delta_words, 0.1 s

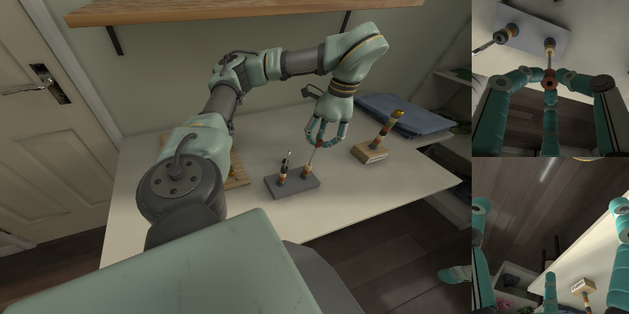R 406 324 49, 0 100 0, -38 0 92, 142, tips 0 -82 147, 71 41 147, -71 41 147. L 247 349 407, 0 100 0, 37 0 93, 17, tips 0 15 146, 15 -8 146, -16 -8 146. Base. Head 67 46. Camera 551, 0 72 70, 100 0 0

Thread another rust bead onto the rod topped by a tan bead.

R right 0 tipaway 0 L right 1 down 9 close 15t500491496i488507494m513507493 B500500500 E499500
